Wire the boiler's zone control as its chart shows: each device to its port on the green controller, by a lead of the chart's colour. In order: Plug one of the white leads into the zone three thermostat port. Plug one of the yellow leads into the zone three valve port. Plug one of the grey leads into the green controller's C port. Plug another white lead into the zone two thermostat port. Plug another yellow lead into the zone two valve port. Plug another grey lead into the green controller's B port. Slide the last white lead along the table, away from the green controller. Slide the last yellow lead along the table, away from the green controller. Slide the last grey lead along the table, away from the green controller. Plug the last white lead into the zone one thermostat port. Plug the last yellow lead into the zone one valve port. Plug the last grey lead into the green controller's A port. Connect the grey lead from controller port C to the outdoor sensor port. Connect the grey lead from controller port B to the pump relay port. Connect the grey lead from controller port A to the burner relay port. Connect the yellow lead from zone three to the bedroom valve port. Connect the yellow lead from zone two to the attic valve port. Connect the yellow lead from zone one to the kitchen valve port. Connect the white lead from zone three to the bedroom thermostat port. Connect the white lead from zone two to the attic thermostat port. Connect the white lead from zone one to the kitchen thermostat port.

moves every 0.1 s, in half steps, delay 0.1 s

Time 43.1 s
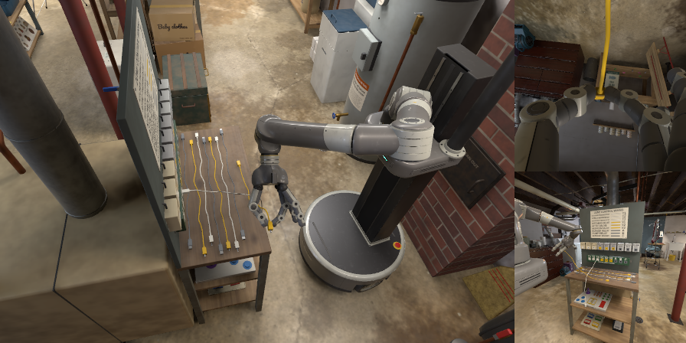C551 R520716378504568426599510514008t500483675i530595676m500514677r470595676e607642397

R494400462502506491500
R492400463502508491500
R492402463502508493500
R492402465502506493500e510464520
R493404469502506491500e504468522
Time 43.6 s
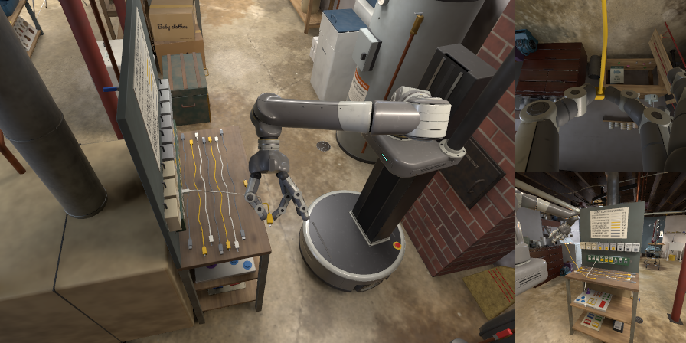C551 R518688368504569428600501507008t500483675i530595676m500514677r470595676e612628402

R490410478500508492500e501468525
R486420502500514494500
R481432530501518496500
R477448558499522498500t500518492i500499500m500472486
R472462580498524501500t500517493m500474487r500499500
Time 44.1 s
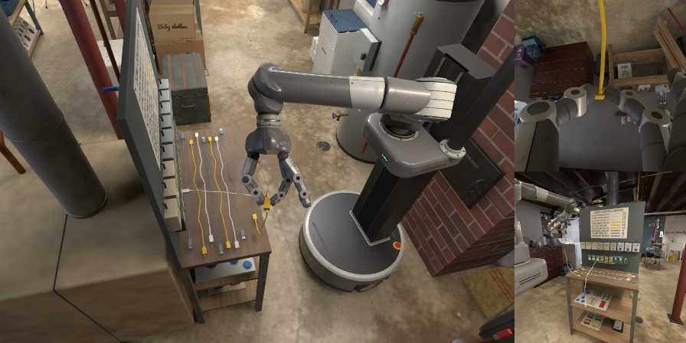C551 R515665366501571429600494495008t500483675i530595676m500514677r470595676e612619409

R473468590498526501500t500511496i500498501m500482492r500497501e506484513
R472470595500528500500t500508497m500486494r500498501e503488510
R472470595502528499500t500511496i500499500m500483493r500501500e502486514
R472468595502528499500t500513495i500501499m500479491e498486515
R470468595500528500500t500512495i500501499m500481491e494488516
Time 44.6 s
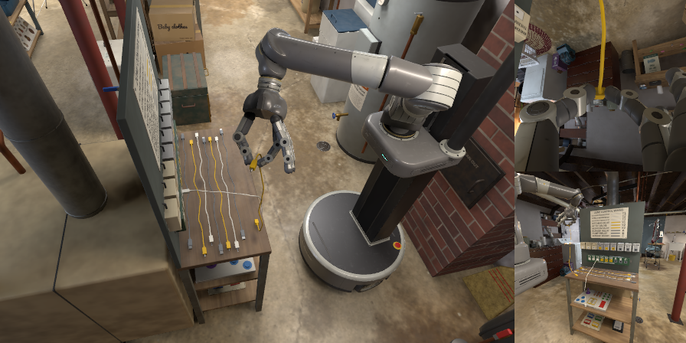C551 R507655391483570431595494470009t500482675i530593677m500515678r470593677e614614413

R471470591500528500500t500509497i500501500m500486494r500499500e492490515
R475474582500524500500
R478476570500522500500r500500499
R485484550502516499500
R491490527502508501500
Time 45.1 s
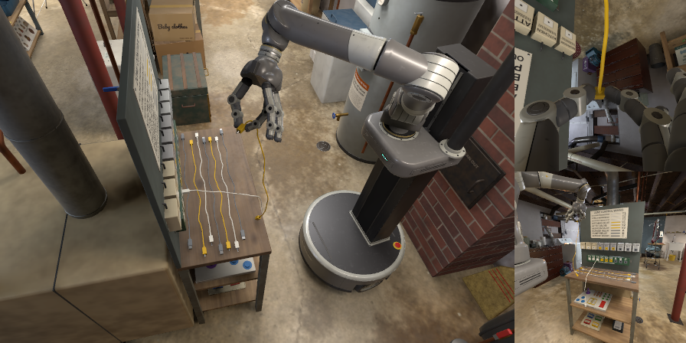C551 R499647415466570437585493448010t500482676i530594677m500515678r470593677e611611418

R495494512501504502500i500501500r500501500
hold
hold
R500500500502500499500
hold
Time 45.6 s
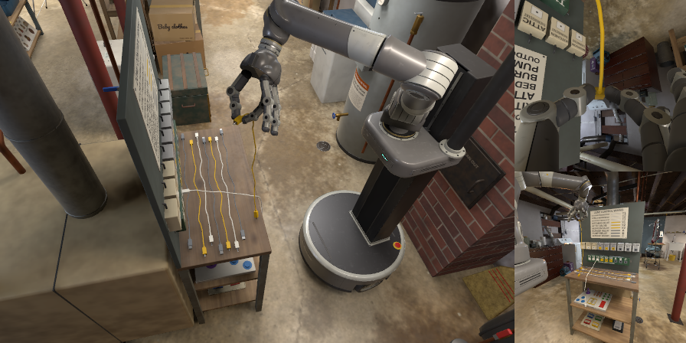C551 R498646419464570439583494444010t500482676i530595677m500515678r470594676e611611419

R500500500
R500490500
R500476500
R502454501
R502434501e502482522
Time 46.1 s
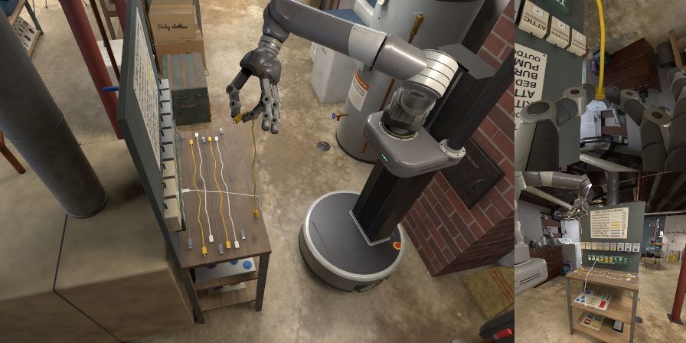C551 R497643419464571439583494444010t500482676i530595677m500515678r470594676e611610420

R507420504e504478528
R510418506e508472535
R516430512e511474532
R521448515e513478523
R522470519i500500499
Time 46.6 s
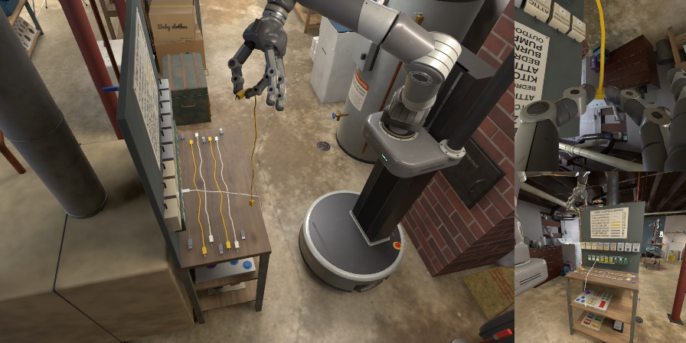C551 R500623421464571440583495444010t500482676i530595677m500515678r470594676e613603427

R523490525
R523500531
R523502537
R523502546
R523502552
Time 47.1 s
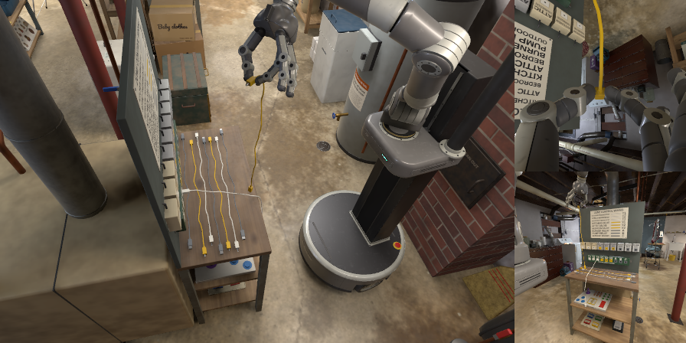C551 R506620428463570439583495444010t500482676i530595676m500515678r470594676e617599430

R523504560
R522504564
R523504568e498490521
R524504570
R522504571
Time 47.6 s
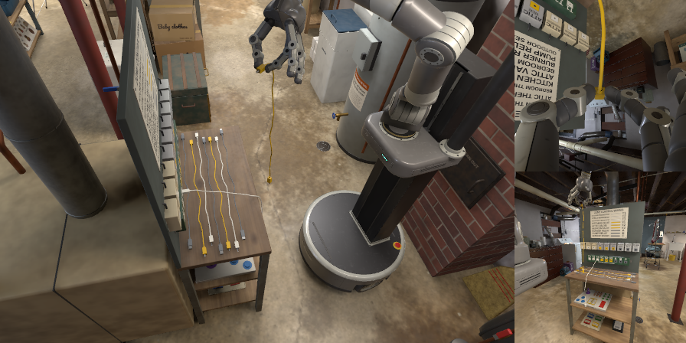C551 R513621445463570439583495444010t500482676i530595676m500515678r470594676e619596436

R522504573
R517504570
R512504565
R506504560
R504504559e483494530
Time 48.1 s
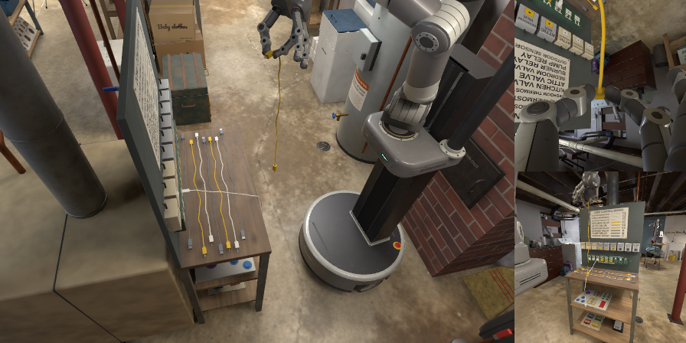C551 R518622464464570439583494444010t500482676i530595676m500515678r470594676e618592445

R500510554500502500500e479500522
R496518545500504500500
R490538538502508499500
R484560533502512499500
R478580525500516500500t500510496m500485494
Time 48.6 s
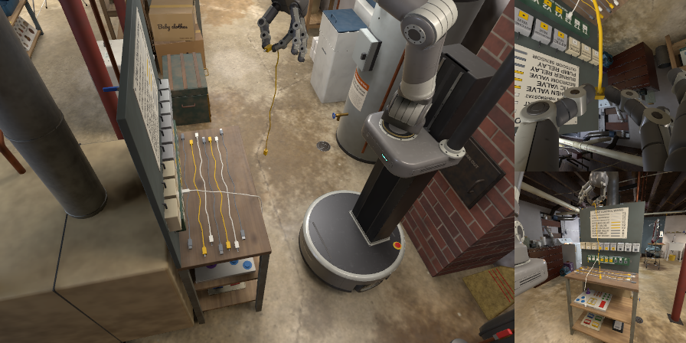C551 R518627479462570440581494442010t500482676i530595676m500515678r470594676e612592450

R474592520500520500500t500513495m500481492e454538453
R474598511502520499500t500515494m500478490e450546447
R472600506502520499500t500517492m500475488e455548448
R471600500502520499500t500519491m500472486e458550452
R468598498502518499500t500520490m500469484e459552455
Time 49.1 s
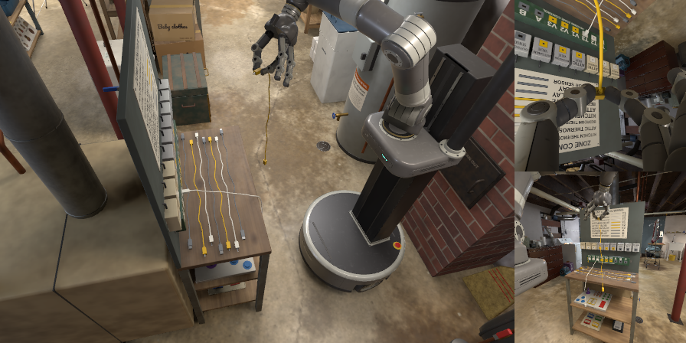C551 R510652483453570447570494429009t500483675i530595676m500515677r470594676e600603439

R468598496502516499500t500520491e458554460
R465596495500516500500e459554464
R464596496500516500500e462554469
R464598496502514499500e463556471
R465596493502514499500e465558472
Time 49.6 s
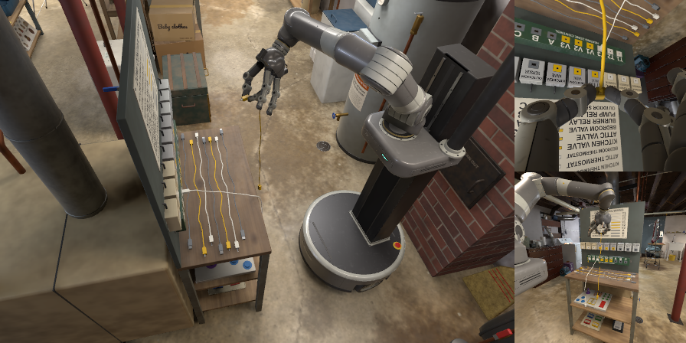C551 R501680483445571455558493419008t500483675i530595676m500515677r470594676e588617430

R465596493500514500500e466560476
R465596495501514502500e467562478
R463596494501514502500e471562479
R461592492500514500500e474562480
R456588491502514499500
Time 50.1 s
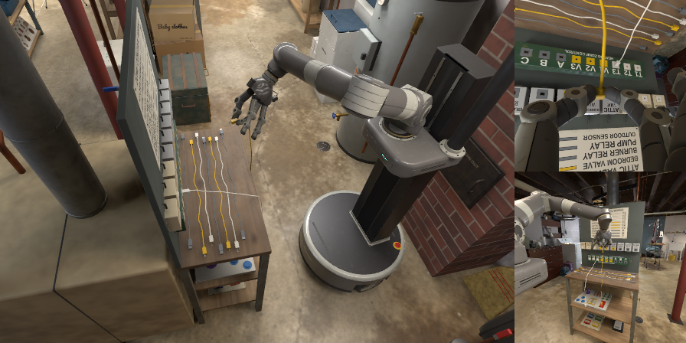C551 R490707482440570462548494412008t500483675i530595676m500515677r470594676e578634424

R449574489502512499500
R440562485501512502500
R431548484501510502500e481554493
R426538481500510500500e482552495
R421532478500510500500e483548498
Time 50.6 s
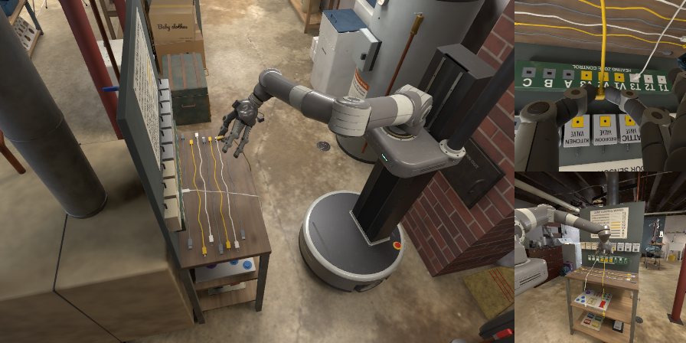C551 R475727480436571470537494407008t500483675i530595676m500515677r470594676e572649422

R419530479501510502500e482548503
R428528480501510502500e485542504
R439524482501508502500e487534506
R455514486501506502500e489528505
R470508490
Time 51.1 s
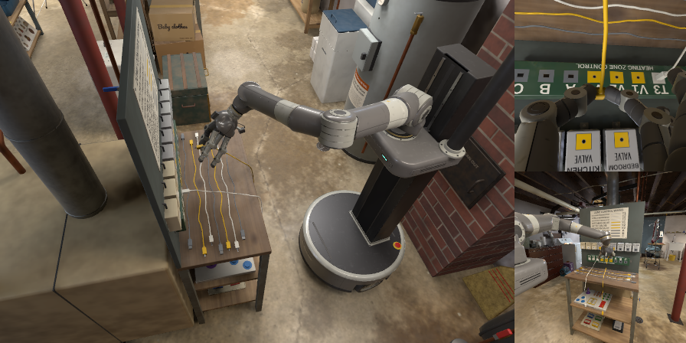C551 R455736475434571475529494405008t500483675i530595676m500515677r470594676e567661423

R486502494t500518492i500499501m500470485
Rt500513495i500498501m500478490r500498501
Rt500508497i500497501m500486494
R498498499i500499501r500499500
R498498499i500501500r500501500
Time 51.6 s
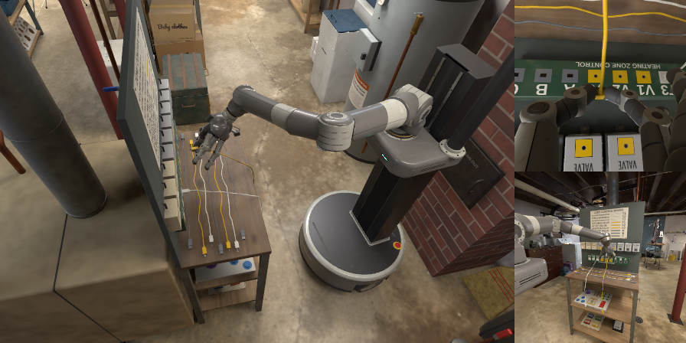C551 R451738474433571476528494404009t500483675i530593677m500515678r470593677e566664424

Rm500485494
hold
R500502500
R496510499
R489522497
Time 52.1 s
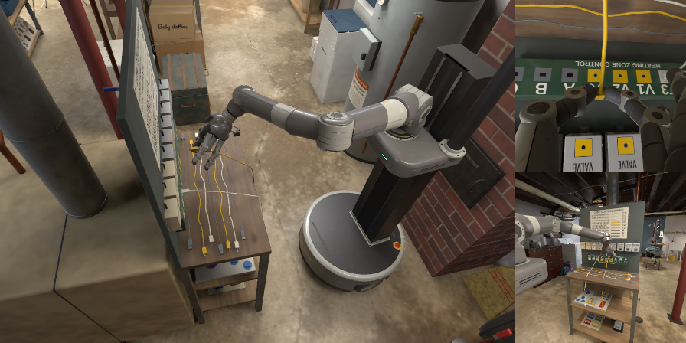C551 R451738474433571476528494404009t500483675i530594677m500515678r470594677e566664424

R479540498499500502500
R472552497
R470552496499500502500t500510496m500483493r500500499e485546514
R471542493t500512495i500501499m500480491
R476524494t500514494m500477489
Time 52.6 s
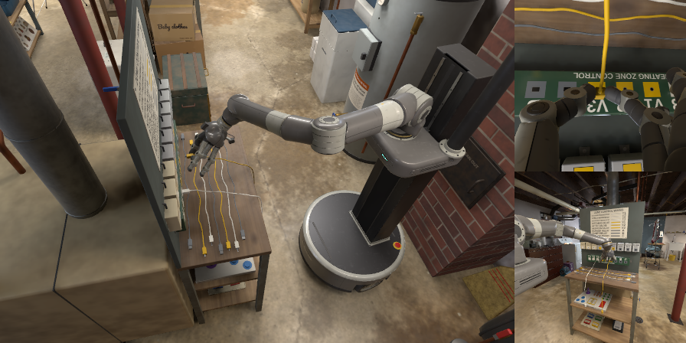C551 R445748473433570476528494404009t500483675i530594677m500515678r470594677e563672427

R482510497501500502500t500516493m500474488r500501500
Rt500514494m500477489
Rt500508497i500498501m500485494r500498501
Ri500499501m500486494r500499501
hold
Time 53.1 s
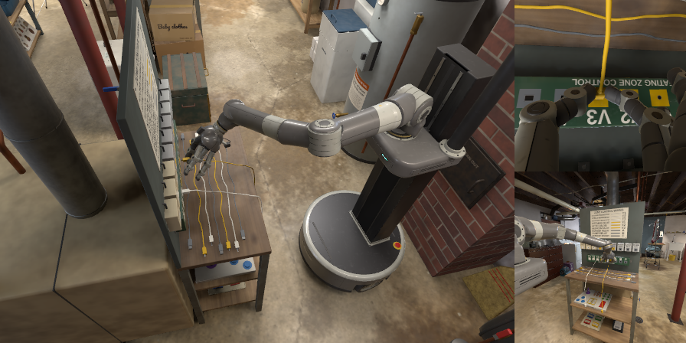C551 R441752472432569476528494404009t500483675i530594676m500515677r470594676e561676429

R498500501
R496500499
R494500500
R489500499500498500500
R487498497
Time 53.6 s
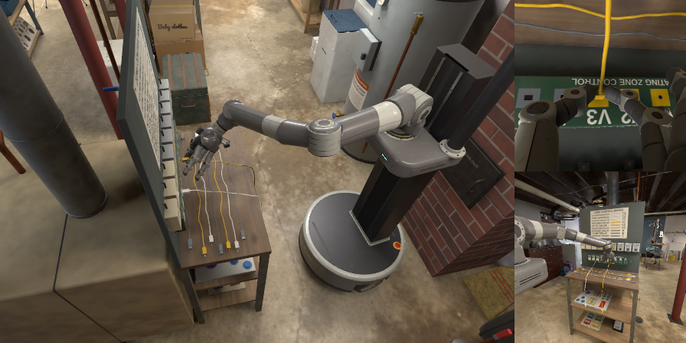C551 R440752472432569476528494404009t500482675i530594677m500515677r470594677e561676430

R484498496t500510496i500501499m500484493r500501499
R479500493t500512495m500481492
R478500494t500514494m500478490
R477498492t500515493m500474488
R481500493t500518492m500471486
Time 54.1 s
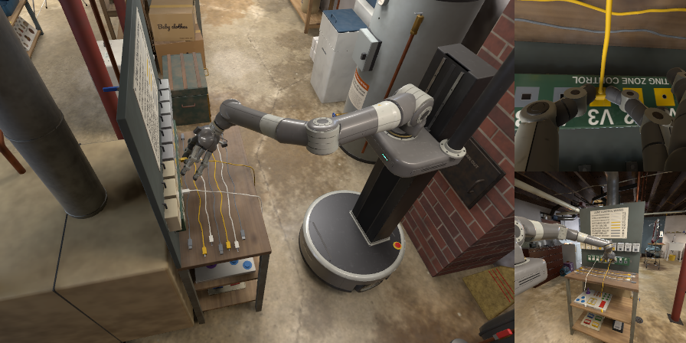C551 R438752472432569475529494405009t500483675i530594676m500515677r470595676e560676432

Rt500519492m500468485
hold
R484500494499502502500
hold
hold
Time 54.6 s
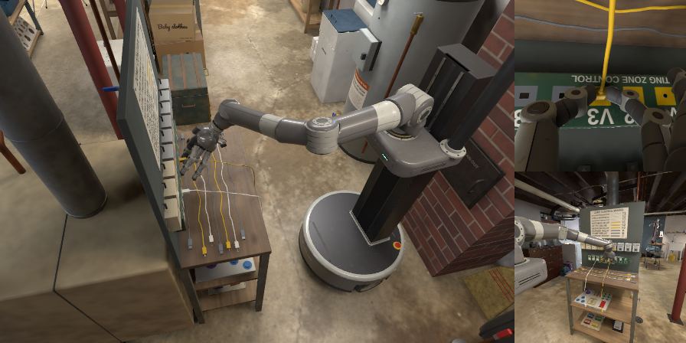C551 R437752472432569475529494405008t500484674i530595676m500516677r470595676e559677432

R495500497
R504500499
R504500499
hold
R502500499t500515494i500499501m500476489r500498501
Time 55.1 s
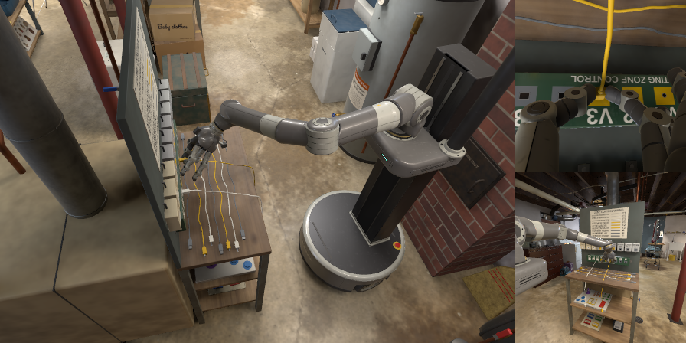C551 R438752472432569475529494404008t500483675i530595676m500515677r470595676e560676431

Rt500509496i500497501m500484493r500497501
Rt500508497i500498501m500486495r500498501
Rt500509497i500499500
R502500501i500501500m500486494r500501500
hold
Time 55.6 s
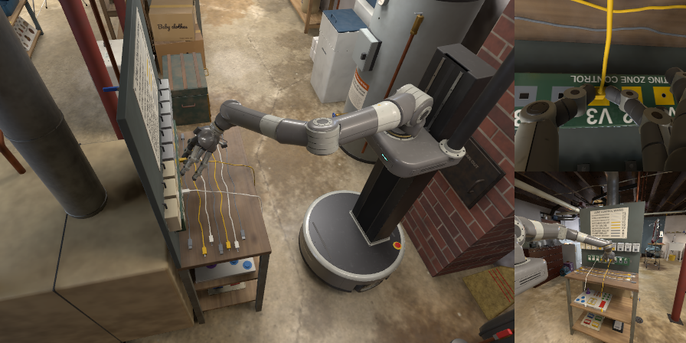C551 R438752472432569475529494404010t500482675i530592677m500515678r470593677e560676431

Rt500510496i500502500m500484493
Rt500512495m500481491
Rt500515494m500477490
Rt500517493m500475488
R496500501t500520491i500500499m500470485
R487500499t500520490m500469483e496510507
R482500497e496512507
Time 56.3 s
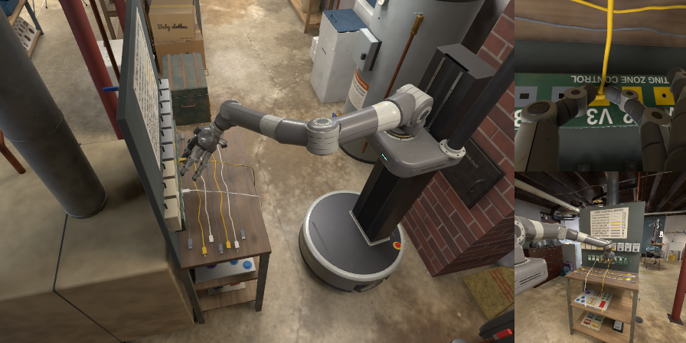C551 R438752472432569475529494404008t500484675i530594677m500515678r470594677e560676431

Rt500519491
R489498497t500509496m500483493
R498500499t500499501m500499501
R502500499t500498500m500500501
R500500500t500497500m500502500
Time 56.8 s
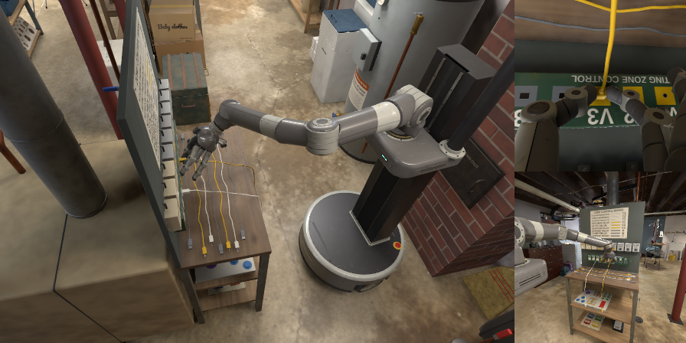C551 R437752472432569475529494405010t500484675i530595676m500517678r470595676e560677432

R501498502t500496500i500499500m500502499
R507492502t500495500i500508496m500504499r500506497
R517480510t500495501i500519490m500504500r500521488
R530464527i500519490r500524485
R538454539i500515490
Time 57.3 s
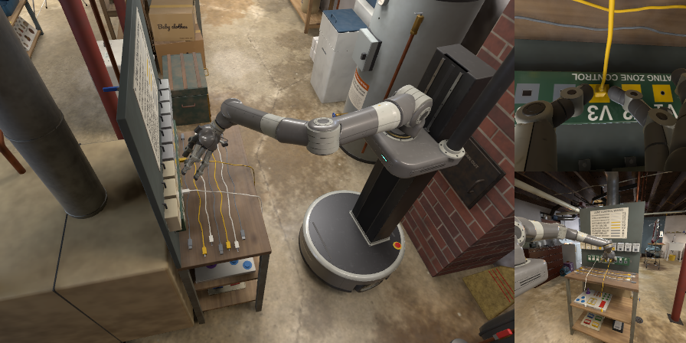C551 R439750473432569475529494404020t500478675i530603672m500521678r470602673e560675430

R540452547t500498500i500512491r500511491e501464504
R533462537499498498500i500510492r500507494
R522480513501494498500t500499500r500505496
R522494483502488499500i500503497
R531500460504480499500
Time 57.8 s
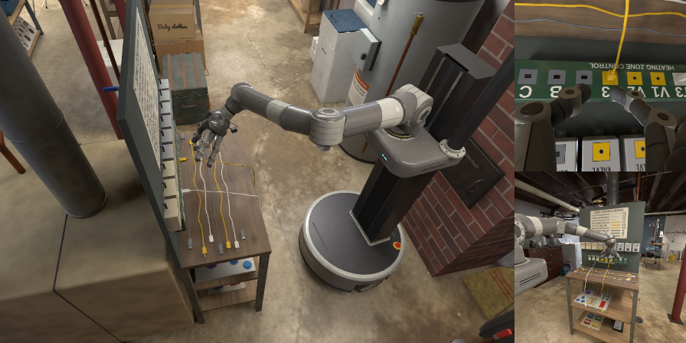C551 R449740482432569474530494405024t500475675i530623658m500523678r470623658e561666431

R542502443506472498500i500501499
R553502429506464498500e521486471
R559504419506462498500e523488469
R560504417508460498500e523486471
R558504418507458496500e524486473
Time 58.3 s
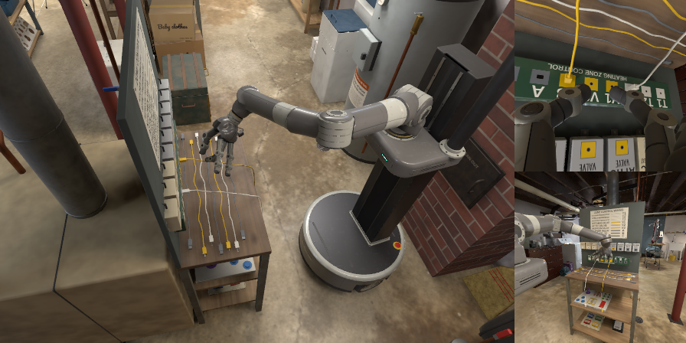C551 R461740465442571460556499417024t500475676i530625657m500523678r470624657e567662424

R558504418507458496500e524490473
R558504418507460496500e529486469
R560504415507460496500e527488472
R560504415506458498500e529496469
R558504418506458498500
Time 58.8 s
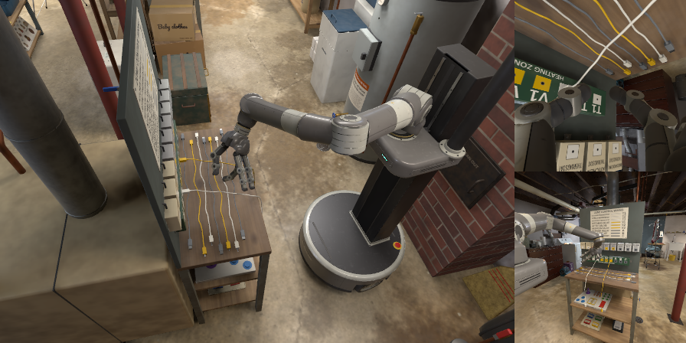C551 R478741441462576447583503444024t500475676i530625657m500523678r470624657e574658415

R558504418507458496500
R556506416507458496500
R548520425508460498500e522514475
R536536436508460498500e510530483
R523556448505460496500e493542496
